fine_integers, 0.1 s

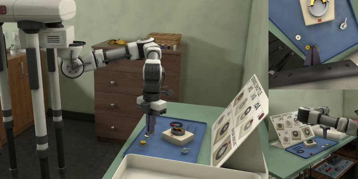R 586 -323 79, 1 0 -100, 69 -72 0, 4. Base. Camera 478 -1351 558, 4 95 -30, 100 -3 2
58598,-32317,7918,29097,11760,67,363,0,0,0

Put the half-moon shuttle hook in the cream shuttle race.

63872,-29736,9318,30944,5182,54,0,6,-1,0
